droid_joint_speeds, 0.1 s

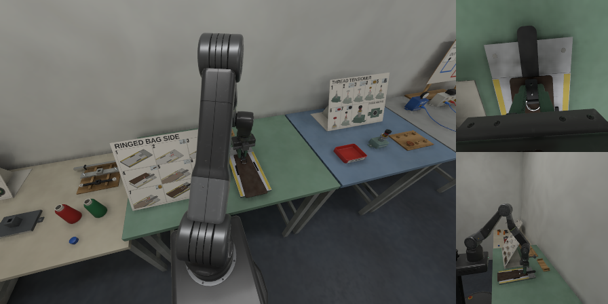R joints 22 51 90 0 39 -22, 493 -242 32, 0 0 -100, 1 -100 0, 21. Torso joints 529. Base. Head -14 47. Camera -90 -21 721, 66 -16 -73, -24 -97 0

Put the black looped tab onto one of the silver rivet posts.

[-0.01, 0.02, -0.01, 0.00, -0.01, 0.01, 1.00, 0.000, 0.000, 0.000, 0.00, 0.00, 0.00]
